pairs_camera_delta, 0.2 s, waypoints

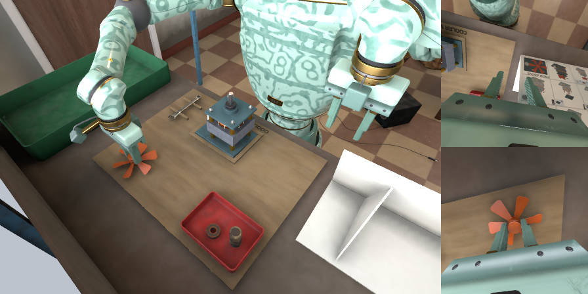R -230 22 670, 3 65 76, -76 -48 44, 27. L 245 -40 502, 3 65 76, 76 48 -44, 46. Base. Camera 1375, -3 -65 -76

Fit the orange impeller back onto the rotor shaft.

R: position x=+0 y=-8 z=-8 rotation rx=+0.1 ry=+0.0 rz=+0.1 grip=-10 | L: position x=+0 y=+0 z=+0 rotation rx=-0.2 ry=+0.3 rz=+0.4 | base forward=+0 left=+1 turn_left=+0.0
